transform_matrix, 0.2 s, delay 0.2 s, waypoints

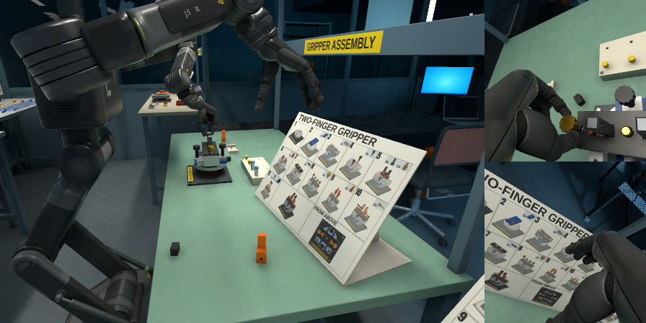R 511 -419 329, 0 0 -100, 100 0 0, 96, tips 15 -12 123, 21 106 124, 4 106 125, -13 107 122, -28 104 102. L 381 65 151, 0 -1 -100, -87 -48 0, 9, tips 15 -30 124, 15 -64 126, 6 -45 63, -10 -43 56, -22 -42 51. Base. Camera 296 -995 429, 19 92 -35, 98 -20 0
right matrix: 0.000 1.000 0.000 0.511 1.000 0.000 0.001 -0.419 0.001 0.000 -1.000 0.329; gripper: 0.096; thumb: 0.015 -0.012 0.123; index: 0.021 0.106 0.124; middle: 0.004 0.106 0.125; ring: -0.013 0.107 0.122; little: -0.028 0.104 0.102
left matrix: 0.485 -0.875 0.003 0.381 -0.875 -0.485 -0.013 0.065 0.013 0.004 -1.000 0.151; gripper: 0.009; thumb: 0.015 -0.030 0.124; index: 0.015 -0.064 0.126; middle: 0.006 -0.045 0.063; ring: -0.010 -0.043 0.056; little: -0.022 -0.042 0.051
base: 0.000 0.000 0.000

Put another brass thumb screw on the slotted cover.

right matrix: 0.000 1.000 -0.001 0.510 1.000 0.000 -0.001 -0.419 -0.001 -0.001 -1.000 0.329
left matrix: 0.484 -0.875 0.000 0.380 -0.875 -0.484 -0.012 0.065 0.011 0.005 -1.000 0.148; gripper: 0.000; thumb: 0.016 -0.044 0.120; index: 0.017 -0.051 0.122; ring: -0.011 -0.043 0.055; little: -0.021 -0.041 0.051
base: 0.001 0.000 0.000
